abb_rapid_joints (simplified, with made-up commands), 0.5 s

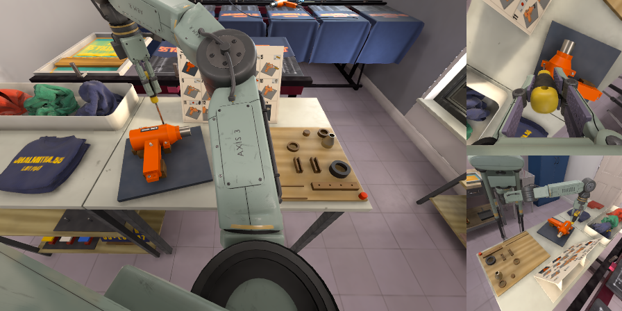R joints -19 117 -94 54 -69 103 109, 651 461 231, 5 -3 -100, -57 -82 0, 30. Torso joints 611. Base. Head 20 50. Camera 228 26 536, 60 22 -77, 34 -94 0
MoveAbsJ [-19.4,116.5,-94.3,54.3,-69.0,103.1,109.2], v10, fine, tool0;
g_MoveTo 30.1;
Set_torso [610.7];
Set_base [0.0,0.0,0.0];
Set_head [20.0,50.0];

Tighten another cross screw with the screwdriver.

MoveAbsJ [-21.0,117.2,-97.3,51.3,-65.8,104.2,140.2], v30, fine, tool0;
g_MoveTo 21.5;
Set_base [-0.1,-0.1,0.0];
